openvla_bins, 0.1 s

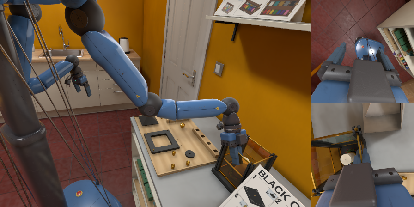R 332 233 692, 15 99 2, -91 15 -39, 7. L -478 -75 1142, 4 78 63, 86 29 -42, 94. Base. Camera 671, 6 -87 -48

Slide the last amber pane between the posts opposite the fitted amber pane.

128 128 128 128 127 128 49 128 128 128 128 128 128 255 128 128 128
